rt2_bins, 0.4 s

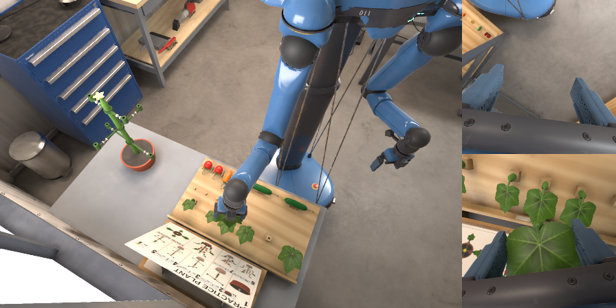R 429 -470 194, 6 -13 -99, 17 98 -12, 86. L 274 216 164, 0 0 -100, 0 100 0, 94. Base. Camera 703 -471 1158, -49 3 -87, 10 100 -2

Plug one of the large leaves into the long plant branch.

0 81 70 144 106 143 175 48 128 128 128 128 128 128 0 128 128 128
